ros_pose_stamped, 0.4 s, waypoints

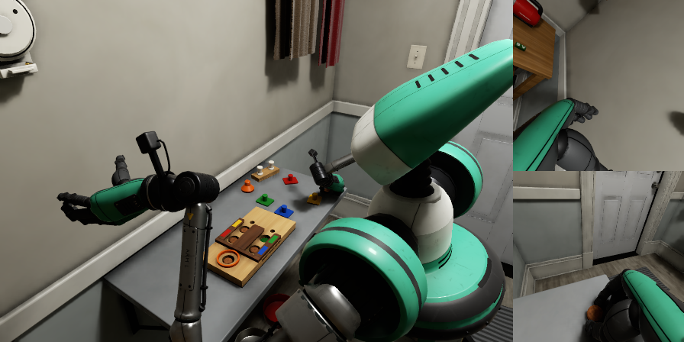R 463 -468 16, 43 -29 -85, -55 -83 0, 13, tips 15 26 125, 15 65 127, 7 43 74, -10 41 66, -21 39 59. L 493 396 456, 99 -14 -4, -12 -93 35, 96, tips 15 12 123, 21 -106 124, 4 -106 125, -13 -107 122, -28 -104 102. Base. Camera -78 595 771, 57 -65 -50, -76 -65 -1
right_pose: {position: {x: 0.4632, y: -0.4681, z: 0.0157}, orientation: {x: 0.922, y: -0.276, z: 0.260, w: 0.080}}
right_gripper: {position: 0.0131}
right_thumb: {thumb_x: 0.0153, thumb_y: 0.0260, thumb_z: 0.1250}
right_index: {index_x: 0.0149, index_y: 0.0649, index_z: 0.1265}
right_middle: {middle_x: 0.0066, middle_y: 0.0432, middle_z: 0.0742}
right_ring: {ring_x: -0.0096, ring_y: 0.0407, ring_z: 0.0655}
right_little: {little_x: -0.0213, little_y: 0.0392, little_z: 0.0594}
left_pose: {position: {x: 0.4925, y: 0.3963, z: 0.4561}, orientation: {x: 0.716, y: 0.076, z: 0.673, w: 0.171}}
left_gripper: {position: 0.0960}
left_thumb: {thumb_x: 0.0150, thumb_y: 0.0120, thumb_z: 0.1231}
left_index: {index_x: 0.0211, index_y: -0.1056, index_z: 0.1242}
left_middle: {middle_x: 0.0040, middle_y: -0.1062, middle_z: 0.1253}
left_ring: {ring_x: -0.0126, ring_y: -0.1069, ring_z: 0.1215}
left_little: {little_x: -0.0281, little_y: -0.1044, little_z: 0.1022}
base: {forward: 0.0000, left: 0.0000, turn_left: 0.000}

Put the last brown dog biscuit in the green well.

right_pose: {position: {x: 0.4625, y: -0.4682, z: 0.0279}, orientation: {x: 0.922, y: -0.276, z: 0.259, w: 0.080}}
right_gripper: {position: 0.0000}
right_thumb: {thumb_x: 0.0162, thumb_y: 0.0392, thumb_z: 0.1216}
right_index: {index_x: 0.0172, index_y: 0.0528, index_z: 0.1224}
right_middle: {middle_x: 0.0067, middle_y: 0.0434, middle_z: 0.0696}
right_ring: {ring_x: -0.0095, ring_y: 0.0407, ring_z: 0.0608}
right_little: {little_x: -0.0203, little_y: 0.0393, little_z: 0.0561}
left_pose: {position: {x: 0.4927, y: 0.3963, z: 0.4559}, orientation: {x: 0.716, y: 0.076, z: 0.673, w: 0.171}}
base: {forward: 0.0000, left: 0.0001, turn_left: 0.000}
